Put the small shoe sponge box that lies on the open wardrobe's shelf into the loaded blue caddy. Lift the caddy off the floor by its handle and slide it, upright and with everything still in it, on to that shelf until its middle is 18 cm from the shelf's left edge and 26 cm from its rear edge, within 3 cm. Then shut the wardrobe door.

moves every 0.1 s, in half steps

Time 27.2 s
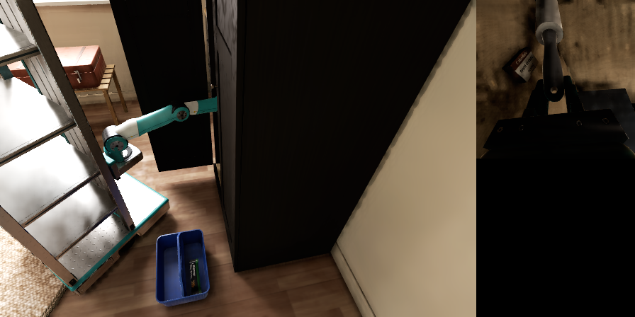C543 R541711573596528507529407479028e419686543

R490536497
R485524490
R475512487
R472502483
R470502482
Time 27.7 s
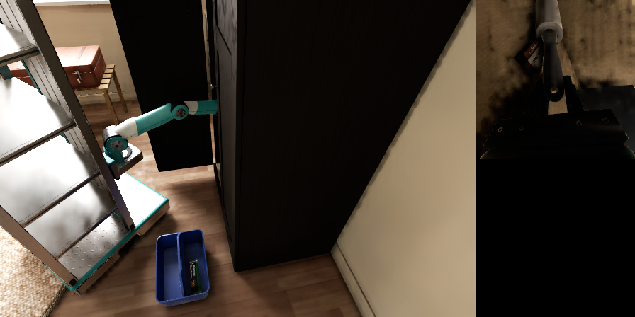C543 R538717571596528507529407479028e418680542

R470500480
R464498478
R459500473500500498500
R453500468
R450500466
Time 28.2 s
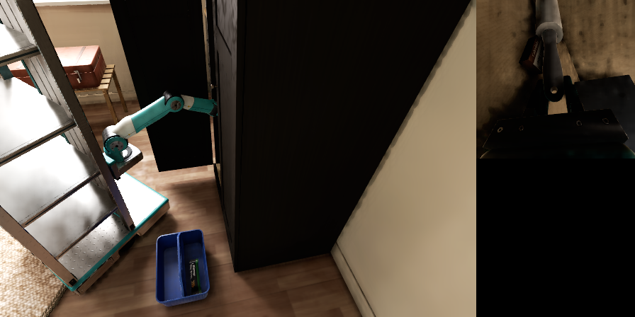C543 R529717564596527508528406479028e414666539

R450500466
R450500466498500498500
R450500466
R450500466
R449500468
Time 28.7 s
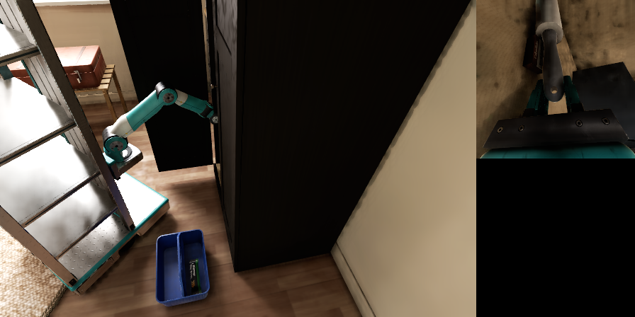C543 R516717556596526508528406480028e408654535

R449500468498502500500
R450500466
R457488471494500497500
R466470478490498497500
R483444490482498496500
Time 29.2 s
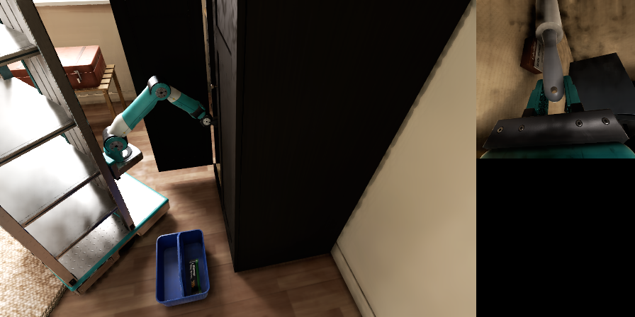C543 R505714548596526507527405484028e402645531

R496422500478498495500
R503424506478498495500
R503440506484498496500
R502470504490498499500
R500486502
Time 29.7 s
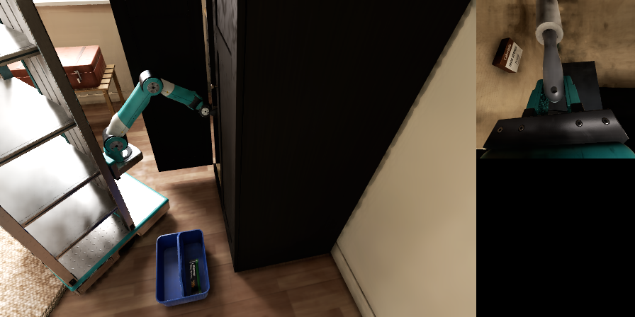C543 R505698548597525505525403500028e395638529

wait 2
R498500502
hold
R494496499
R489490493496498502500
R478478483489494505500
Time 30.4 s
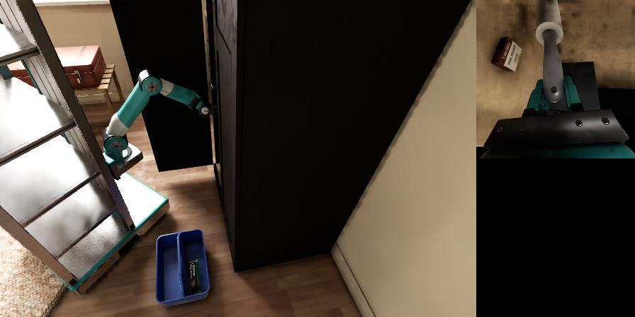C543 R505698547596526505526403502028e394637528

R463462470483490508500
R451448458477486511500
R438434444468482514500
R427428437462478516500
R420426430458474515500
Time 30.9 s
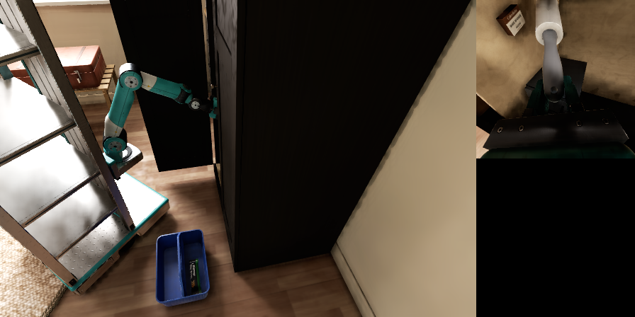C543 R491684535591539510535411530028e376624515

R420436430458472515500
R420442430456470513500
R422454430454470513500
R424466431454468513500
R427478433454468513500
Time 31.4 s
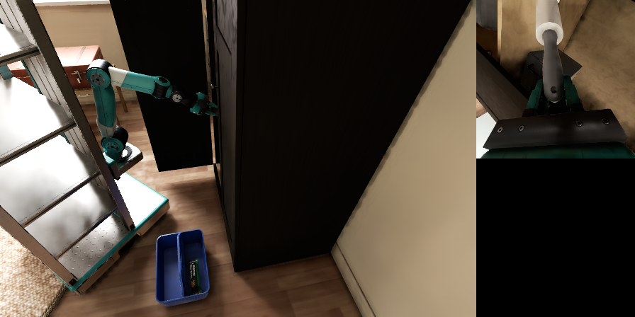C543 R471670517582556514531436570028e352617505

R433492436454466513500
R439504438456466513500
R443516439456466513500
R445524439456464513500
R447534439458464513500
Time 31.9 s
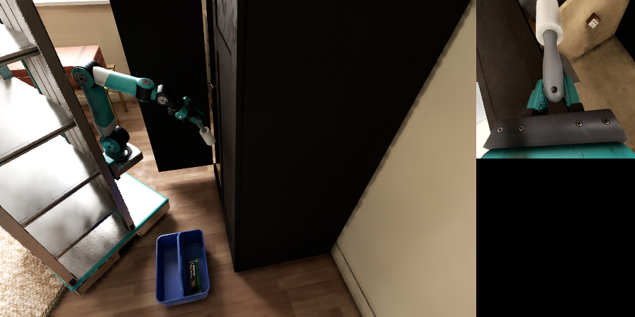C543 R455672500570571512510473596028e341617505

R451540440460464513500
R451546440460460515500
R453552440462460518500
R453556440464460516500
R453560438468458516500
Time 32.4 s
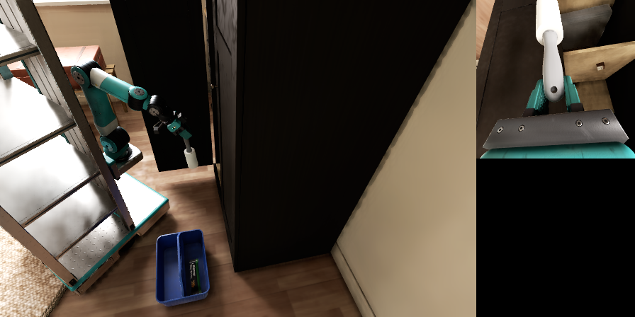C543 R444682486557582508480504598028e341617505

R453564438468454518500
R453568438470454519500
R451574438472454519500
R451576436475452521500
R451580436477452522500
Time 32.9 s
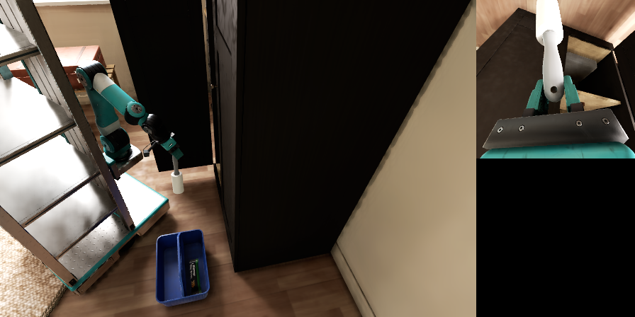C543 R431702468539592505437522574028e348617501

R452586432477450522500
R450590432479450522500
R452592432481450522500
R454596432483450522500
R454602432483450522500
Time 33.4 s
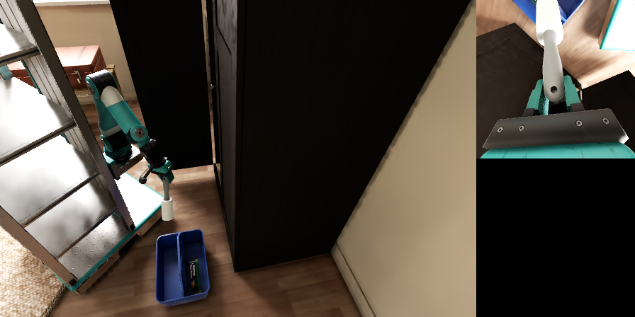C543 R419725450519598502408517534028e362621487

R458604433484454520500
R462610431486456520500
R467610434486460518500
R473614436486462516500
R479614439486466513500
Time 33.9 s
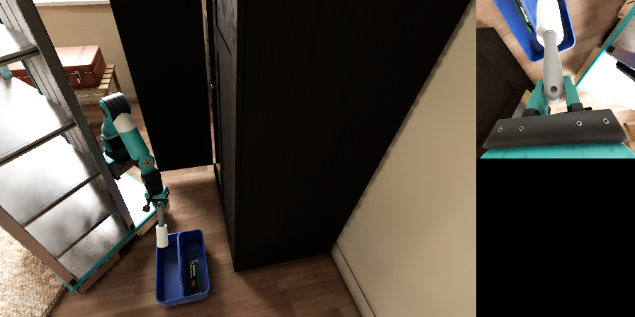C543 R410754433502600494400502495028e379634466

R485618442489472511500
R491622443487478509500
R496620445487484505500
R502622448488488499500
R508620451488492497500
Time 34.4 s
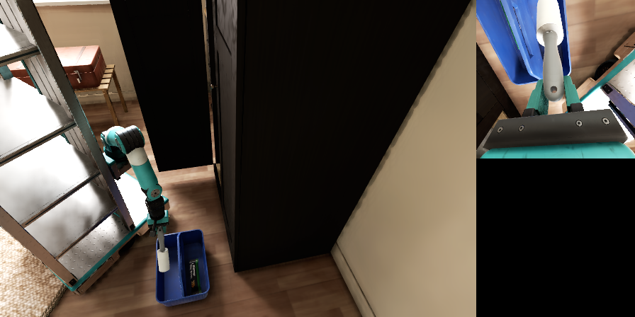C543 R407785418498599485403495477028e391659447

R514622453489498493500
R517612458487502490500
R518598466489504491500
R517578472491504491500
R514554480493504491500
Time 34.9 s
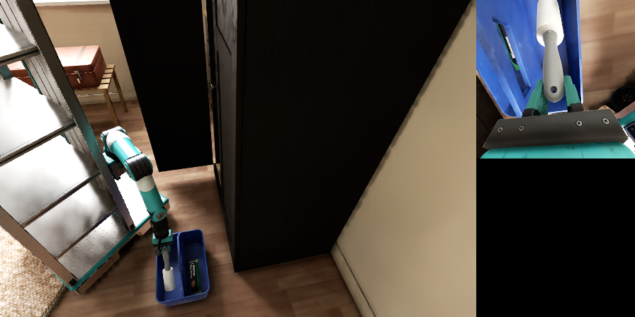C543 R411810409503598478403498477028e396686437

R510532487
R504512496496500498500
hold
hold
R500500500
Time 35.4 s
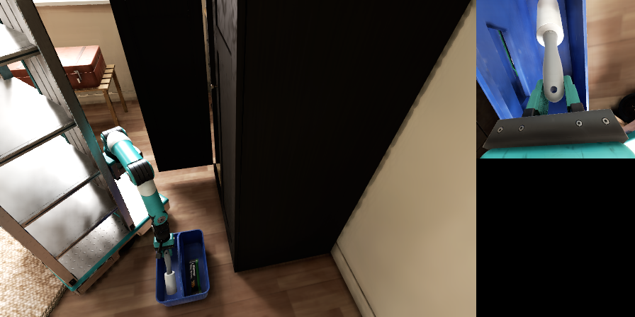C543 R412816406506597475402500478028e397690436

R500504500
R500512500498500500500
R498522504
R497536510500500500500
R496544518504500500500
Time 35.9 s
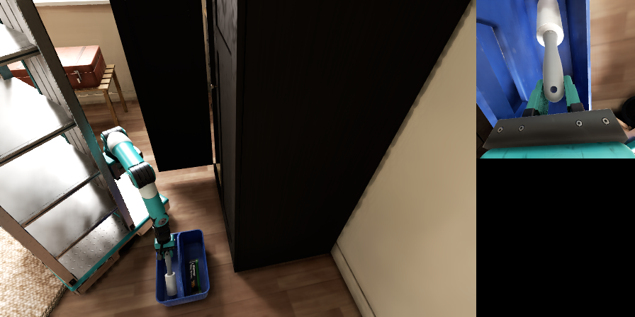C543 R412822407506597475402500478028e397694436

R493552529508500501500
R492554537510500503500
R491554539512500503500
R491556541514500502500
R489560539512500501500
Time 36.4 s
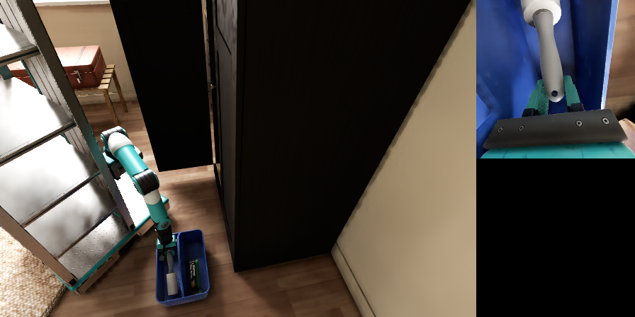C543 R410836417504599484402500478028e399706437

R490558533510500503500
R493558527510500503500
R496552520508500501500
R496548516506500501500
R497538510504500500500
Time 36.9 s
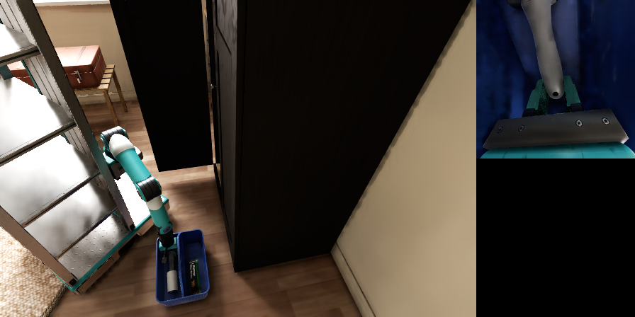C543 R409850422502599490402500478028e399720438

R497526506
R498514504502500500520
hold
R500502502
hold
